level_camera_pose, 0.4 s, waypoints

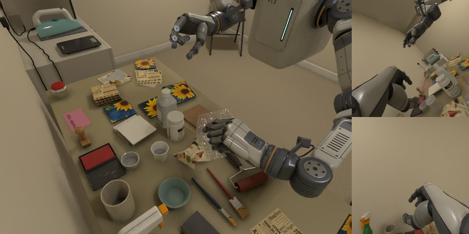R 16 239 512, -33 47 -82, -80 -60 -2, 19, tips 15 23 124, 15 70 125, 6 43 75, -10 40 67, -22 39 60. L 91 407 356, -63 66 42, 47 75 -47, 22, tips 15 -21 125, 15 -73 126, 6 -44 74, -10 -40 67, -22 -39 60. Camera 1335, 0 68 73, 100 0 0
R504560378467547418420440498019t500500500i500500500m500500500r500500500l500500500 L523602339437566542547575453022t500500500i500500500m500500500r500500500l500500500

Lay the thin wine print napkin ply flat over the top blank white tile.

R504587378i499500500 L523629339437566542547575453022m500500499
